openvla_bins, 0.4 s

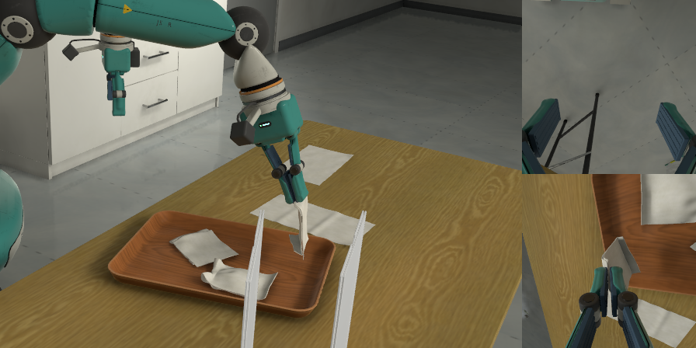R 49 24 1032, 31 92 25, -88 18 44, 2. L -306 -140 1526, -8 92 38, -28 -39 88, 96. Camera 1280, 7 -92 -38

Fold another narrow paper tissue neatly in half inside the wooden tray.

146 131 131 121 112 111 12 128 128 128 128 128 128 255
